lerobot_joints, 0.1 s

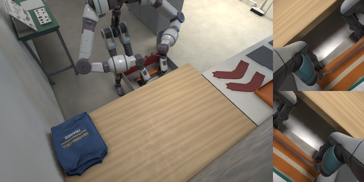R joints 63 37 -80 117 30 -82 69, 483 -19 714, -32 -6 -95, 93 17 -32, 0, tips 21 39 152, 32 57 153, 7 59 154. L joints 39 50 -51 122 28 -79 52, 476 180 714, -31 3 -95, -94 9 31, 0, tips 21 -39 152, 29 -58 153, 5 -56 152. Torso joints 489. Base. Camera 1301 -560 1971, -49 28 -83, 50 87 0
{"right_j1.pos": 63.1, "right_j2.pos": 37.0, "right_j3.pos": -80.5, "right_j4.pos": 117.2, "right_j5.pos": 29.6, "right_j6.pos": -81.7, "right_j7.pos": 68.7, "right_grip.pos": 0, "right_thumb_x.pos": 21.3, "right_thumb_y.pos": 38.6, "right_thumb_z.pos": 152.4, "right_index_x.pos": 32.1, "right_index_y.pos": 57.0, "right_index_z.pos": 153.1, "right_middle_x.pos": 7.3, "right_middle_y.pos": 58.6, "right_middle_z.pos": 153.7, "left_j1.pos": 38.5, "left_j2.pos": 49.9, "left_j3.pos": -51.1, "left_j4.pos": 122.4, "left_j5.pos": 28.5, "left_j6.pos": -78.5, "left_j7.pos": 52.4, "left_grip.pos": 0, "left_thumb_x.pos": 20.7, "left_thumb_y.pos": -38.5, "left_thumb_z.pos": 152.3, "left_index_x.pos": 29.3, "left_index_y.pos": -58.5, "left_index_z.pos": 153.4, "left_middle_x.pos": 5.5, "left_middle_y.pos": -56.2, "left_middle_z.pos": 152.4, "t1.pos": 489.5, "forward.pos": 0.0, "left.pos": 0.0, "turn_left.pos": 0.0}

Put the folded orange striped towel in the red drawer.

{"right_j1.pos": 63.6, "right_j2.pos": 36.6, "right_j3.pos": -81.1, "right_j4.pos": 115.2, "right_j5.pos": 30.5, "right_j6.pos": -80.3, "right_j7.pos": 68.1, "right_grip.pos": 0, "right_thumb_x.pos": 24.3, "right_thumb_y.pos": 62.8, "right_thumb_z.pos": 144.3, "right_index_x.pos": 27.9, "right_index_y.pos": 42.0, "right_index_z.pos": 146.3, "right_middle_x.pos": 7.2, "right_middle_y.pos": 51.6, "right_middle_z.pos": 149.7, "left_j1.pos": 39.1, "left_j2.pos": 49.1, "left_j3.pos": -51.4, "left_j4.pos": 120.2, "left_j5.pos": 29.5, "left_j6.pos": -78.2, "left_j7.pos": 51.1, "left_grip.pos": 0, "left_thumb_x.pos": 24.6, "left_thumb_y.pos": -62.8, "left_thumb_z.pos": 143.9, "left_index_x.pos": 28.7, "left_index_y.pos": -42.6, "left_index_z.pos": 145.8, "left_middle_x.pos": 6.7, "left_middle_y.pos": -51.2, "left_middle_z.pos": 149.2, "t1.pos": 489.8, "forward.pos": 0.2, "left.pos": 0.0, "turn_left.pos": 0.0}
